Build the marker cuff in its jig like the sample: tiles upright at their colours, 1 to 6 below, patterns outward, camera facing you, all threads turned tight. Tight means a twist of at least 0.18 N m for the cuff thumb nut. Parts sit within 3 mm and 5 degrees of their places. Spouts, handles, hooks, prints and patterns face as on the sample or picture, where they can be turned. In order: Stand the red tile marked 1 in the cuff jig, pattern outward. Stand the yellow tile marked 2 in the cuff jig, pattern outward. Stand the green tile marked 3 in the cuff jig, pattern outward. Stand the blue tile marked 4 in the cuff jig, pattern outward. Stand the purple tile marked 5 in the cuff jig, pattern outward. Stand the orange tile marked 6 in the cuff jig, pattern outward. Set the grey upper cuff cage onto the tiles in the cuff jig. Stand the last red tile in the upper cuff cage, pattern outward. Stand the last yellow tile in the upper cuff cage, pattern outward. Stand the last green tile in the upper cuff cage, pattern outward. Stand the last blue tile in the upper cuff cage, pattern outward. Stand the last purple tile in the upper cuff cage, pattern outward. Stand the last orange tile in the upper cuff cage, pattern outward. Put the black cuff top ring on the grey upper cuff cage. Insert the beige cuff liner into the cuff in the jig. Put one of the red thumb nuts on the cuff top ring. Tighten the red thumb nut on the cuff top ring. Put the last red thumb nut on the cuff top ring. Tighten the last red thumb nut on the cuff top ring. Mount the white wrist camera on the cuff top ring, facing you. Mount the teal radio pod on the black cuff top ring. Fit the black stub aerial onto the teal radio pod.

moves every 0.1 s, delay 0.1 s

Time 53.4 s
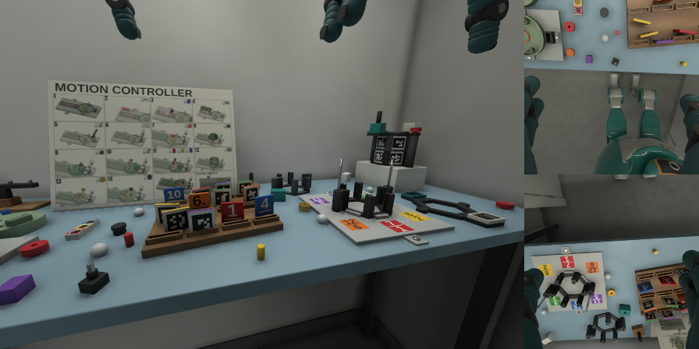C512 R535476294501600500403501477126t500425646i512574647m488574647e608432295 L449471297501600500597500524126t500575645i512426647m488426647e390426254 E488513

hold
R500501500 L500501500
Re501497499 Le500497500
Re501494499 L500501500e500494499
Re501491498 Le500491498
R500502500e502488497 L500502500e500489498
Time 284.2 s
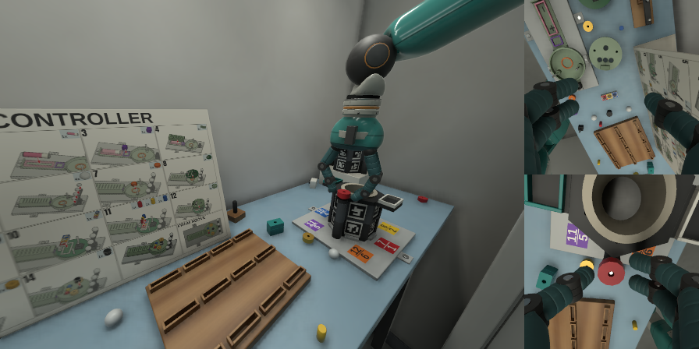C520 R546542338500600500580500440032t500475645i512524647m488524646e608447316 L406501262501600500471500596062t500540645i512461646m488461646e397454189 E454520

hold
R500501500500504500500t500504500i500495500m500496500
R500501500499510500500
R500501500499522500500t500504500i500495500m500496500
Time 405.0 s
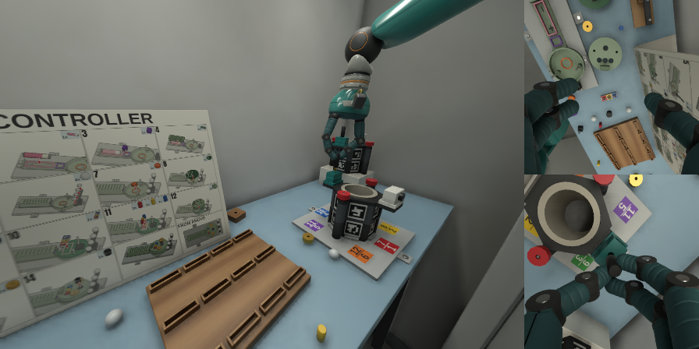C520 R551529362491599492402492516000t500492645i512512647m488501643e604443316 L405503262501600500471500596062t500540645i512461646m488461646e397454189 E454520

R500505500
R500505500
R500505500
R500505500
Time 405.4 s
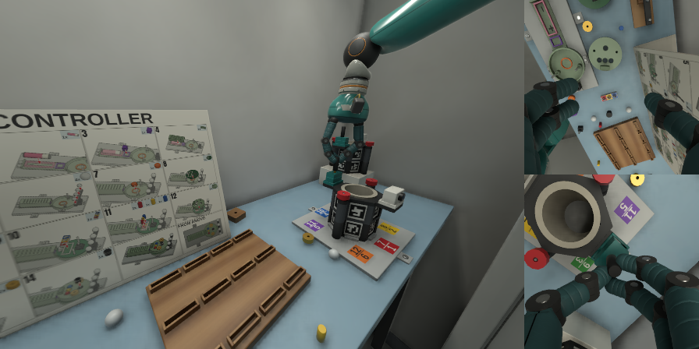C520 R551531362491599492402493516000t500491645i512512647m488501643e604445317 L406503262501600500471500596062t500540645i512461646m488461646e397454189 E454520

hold
R500500500
hold
hold
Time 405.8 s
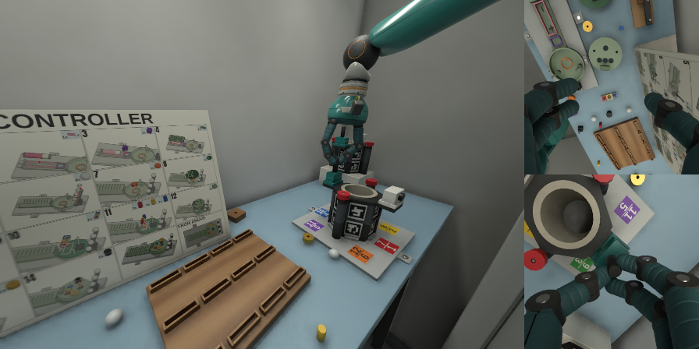C520 R551532362491599492402493516000t500491644i512512647m488501643e604446317 L406503262501600500471500596062t500540645i512461646m488461646e397454189 E454520

hold
hold
hold
hold
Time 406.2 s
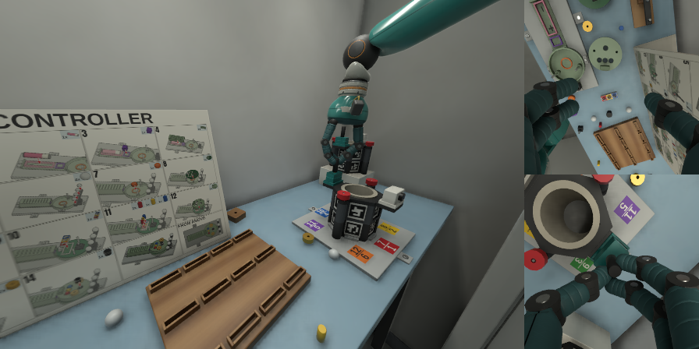C520 R551532362491599492402493516000t500491644i512512647m488501643e604446317 L406503262501600500471500596062t500540645i512461646m488461646e397454189 E454520

R501502500
R501505500
R501508500
R501510500
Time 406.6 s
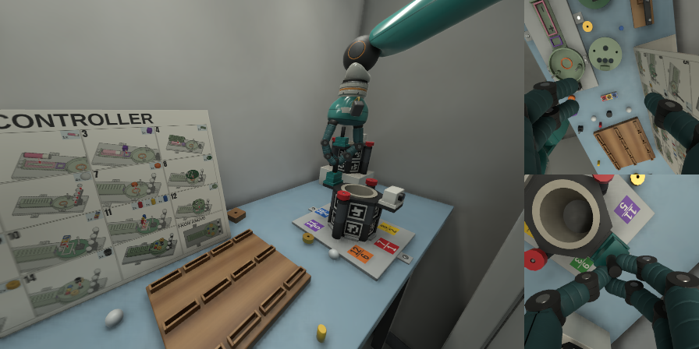C520 R551532362491599492402492516000t500492644i512512647m488501643e604446317 L406503262501600500471500596062t500540645i512461646m488461646e397454189 E454520

R501511500
R501512500t500509497
R501513500t500512495i500486496
R501514500
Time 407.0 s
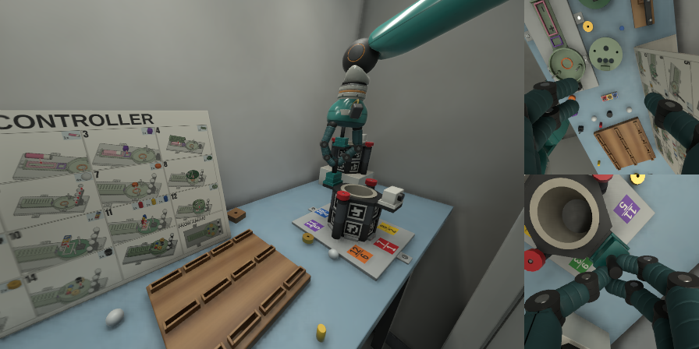C520 R550533363491599493402492516000t500492644i512512646m488501643e605447318 L406503262501600500471500596062t500540645i512461646m488461646e397454190 E454520

hold
R501509499
hold
hold
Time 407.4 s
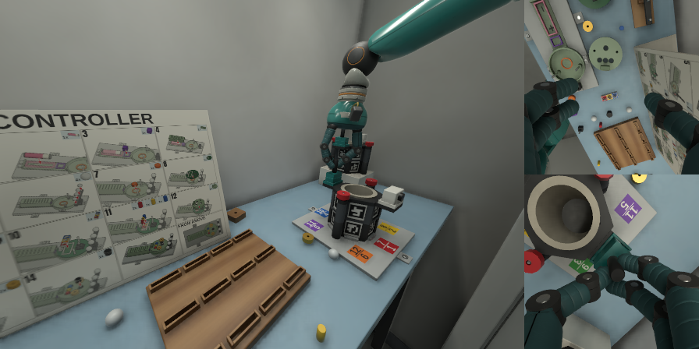C520 R551535363491599493402492516000t500493643i512513647m488501643e604448318 L405503262501600500471500596062t500540645i512461646m488461646e397454189 E454520

R500501501500500500500
R500502501
R500506500
R500500500 L500501500
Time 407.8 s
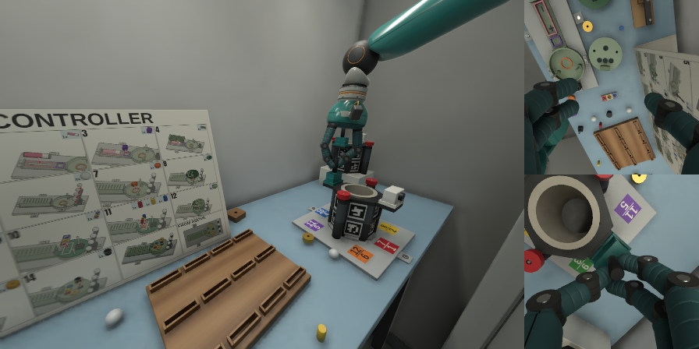C520 R551534363491599493402492516000t500493644i512513647m488501643e604447318 L405503262501600500471500596062t500540645i512461646m488461646e397454189 E454520

L500501501
hold
hold
R500501500 L500501500
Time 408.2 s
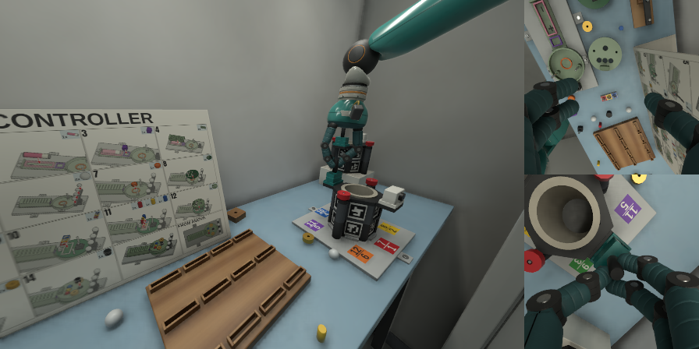C520 R551534362491599493402492516000t500493644i512513648m488501643e604447318 L406503262501600500471500596062t500540645i512461646m488461646e397454189 E454520

hold
hold
R500500499
R500499499
hold
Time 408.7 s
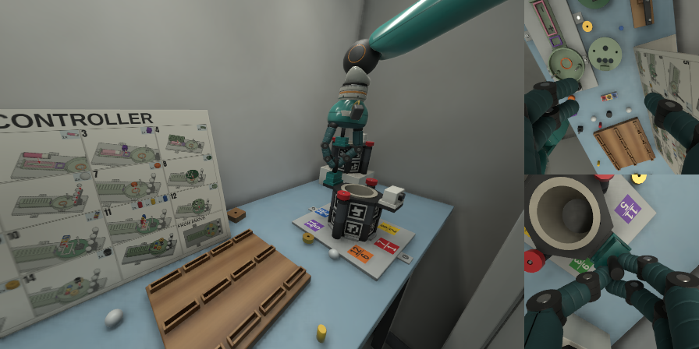C520 R551534362491599493402492516000t500493644i512514648m488501643e604446318 L405503262501600500471500596062t500540645i512461646m488461646e397454189 E454520

hold
R500499500
R500498500
hold
hold
R500500500t500512494i500484493
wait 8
Rt500506497i500492497m500498499
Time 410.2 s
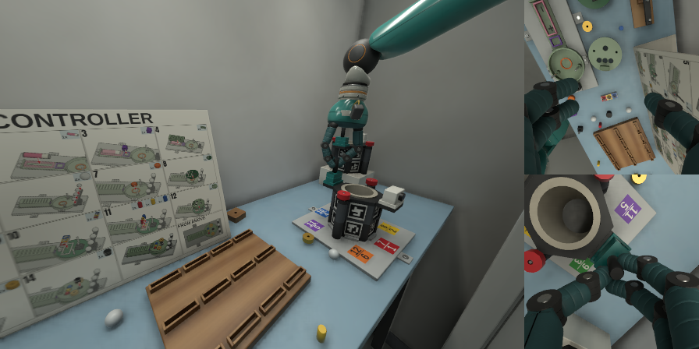C520 R551534362491599493402492516000t500492644i512515648m488502643e604446317 L405503262501600500471500596062t500540645i512461646m488461646e397454189 E454520

Rt500499500i500501500m500501500
Rt500498500i500502500m500502500
Rt500497500i500503500m500503500
Rt500496500i500503500m500504500
Rt500490500i500507499m500512502
Rt500490501i500505499m500514503
Ri500503499m500512503
Ri500500499m500508502
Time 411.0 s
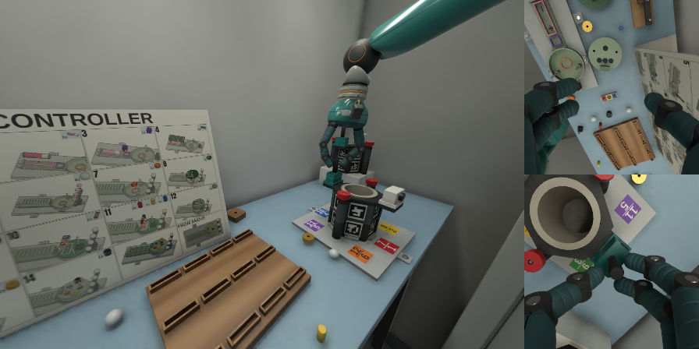C520 R551534362491599493402492516016t500483645i512521647m488512645e604446317 L405503262501600500471500596062t500540645i512461646m488461646e397454189 E454520

hold
R500496500t500499500
R500490500
R500487500m500501500
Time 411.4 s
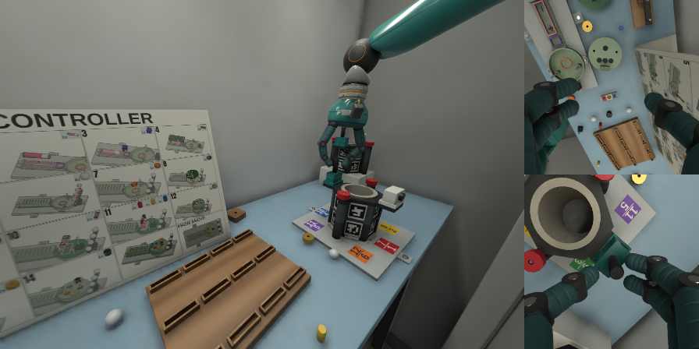C520 R551533362491599493402492516023t500479645i512520646m488519647e604446317 L405503262501600500471500596062t500540645i512461646m488461646e397454189 E454520

R500488499
R500492500
R500496500
hold
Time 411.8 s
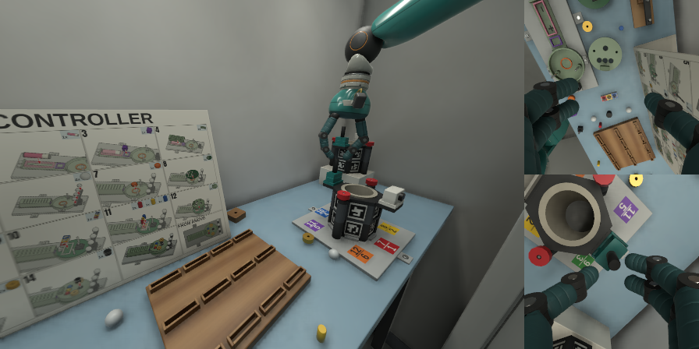C520 R551528362491599493402492516024t500479645i512520646m488520647e604442316 L405503262501600500471500596062t500540645i512461646m488461646e397454189 E454520

hold
R500499500
R500492500
R500483498
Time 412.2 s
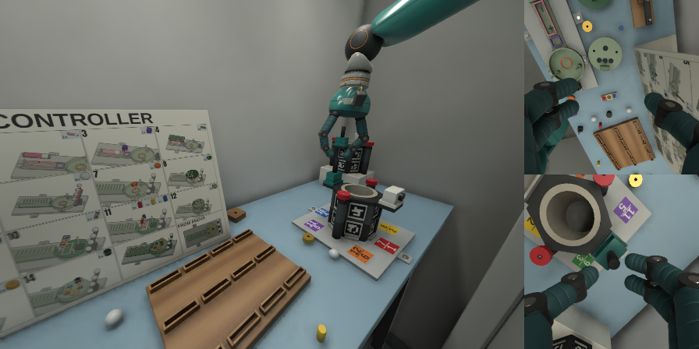C520 R551527362491599492402492516024t500479645i512520646m488520647e604442316 L405503262501600500471500596062t500540645i512461646m488461646e397454189 E454520

R502474491
R505470482
R507476472
R508487465
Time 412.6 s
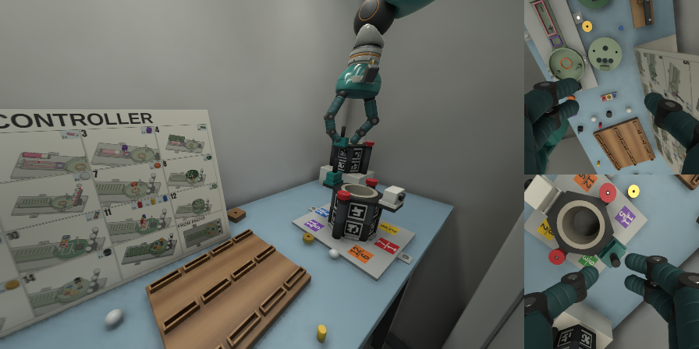C520 R552516357491599493402492516024t500479645i512520646m488520647e603432309 L405503262501600500471500596062t500540645i512461646m488461646e397454189 E454520

R507494471e503482476
R505496480e507494485
R503499490
hold
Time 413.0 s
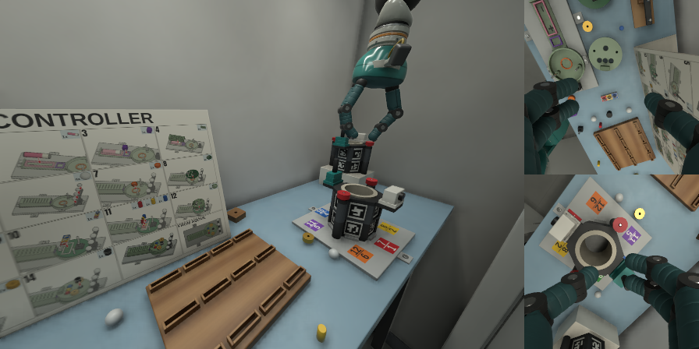C520 R555513345491599493402492516024t500479645i512520646m488520647e604423299 L405503262501600500471500596062t500540645i512461646m488461646e397454189 E454520

R500501500499500499500
hold
hold
hold
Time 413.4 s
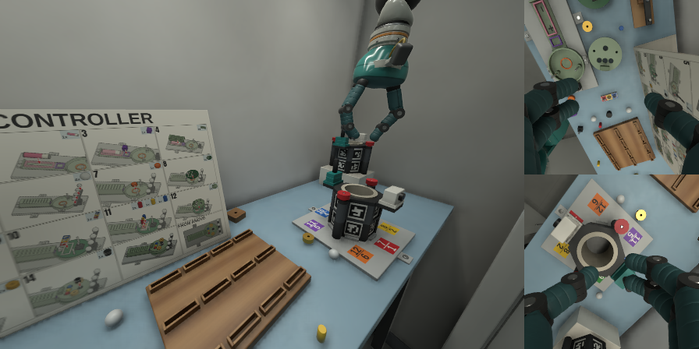C520 R555513345491599492402493516024t500479645i512520646m488520647e604423298 L405503262501600500471500596062t500540645i512461646m488461646e397454189 E454520

hold
hold
hold
hold
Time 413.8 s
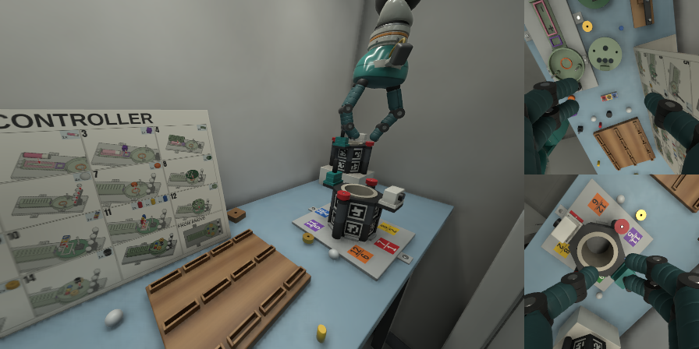C520 R555513345491599492402493516024t500479645i512520646m488520647e604423298 L405503262501600500471500596062t500540645i512461646m488461646e397454189 E454520

hold
hold
hold
hold
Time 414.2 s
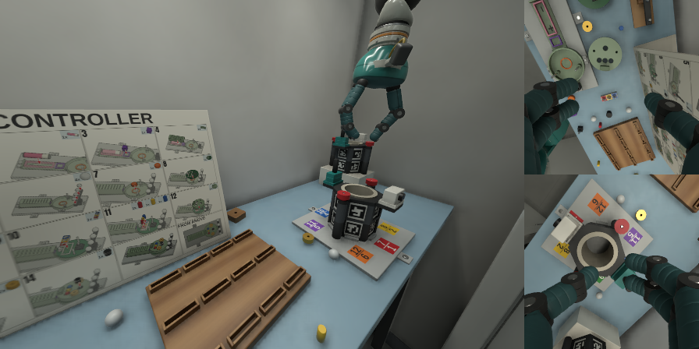C520 R555513345491599492402493516024t500479645i512520646m488520647e604423298 L405503262501600500471500596062t500540645i512461646m488461646e397454189 E454520

done
